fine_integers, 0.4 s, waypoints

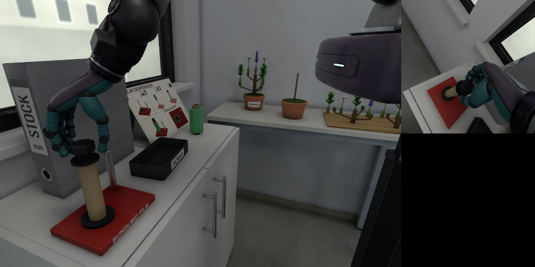R 573 150 179, -1 1 -100, 95 32 -1, 47, tips 15 15 124, 21 78 126, 4 78 125, -13 78 121, -28 80 109. Base. Camera 293 467 344, 19 -91 -36, -98 -19 -1
57327,14998,17898,-18275,-25350,-77,4725,1491,1544,12447,2128,7783,12573,406,7755,12544,-1254,7809,12120,-2779,8010,10934,0,0,0

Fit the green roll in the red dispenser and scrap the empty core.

57464,14782,18108,-27799,-14682,-25,4777,1481,1576,12444,2128,7821,12569,405,7797,12546,-1253,7779,12117,-2777,8027,10932,-24,-39,-1
